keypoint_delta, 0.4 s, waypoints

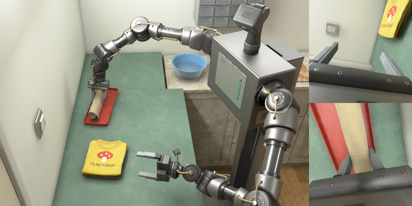R -319 1181 1502, -12 97 -19, -99 -10 11, 42. L -59 1067 930, -97 4 24, 4 100 -1, 110. Base. Camera 1233, 0 63 78, 100 0 0

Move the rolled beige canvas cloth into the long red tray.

R522519498478498501521502496 L501500500499499499499499499 B500500500
